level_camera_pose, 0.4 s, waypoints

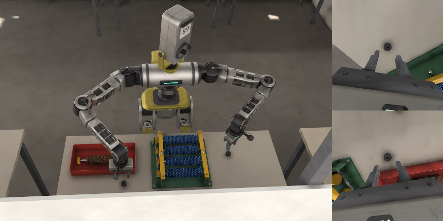R -170 1451 837, 0 100 0, -100 0 -7, 44. L 400 1451 1033, 0 100 0, -72 0 -70, 44. Base. Camera 2346, 2 75 66, 100 -3 0
R458863459500600500400500493044 L600863508500600500428500430044 B500500500

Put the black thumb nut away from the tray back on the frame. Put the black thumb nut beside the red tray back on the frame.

R458883459500600500400500509044 L600883508500600500446500416044
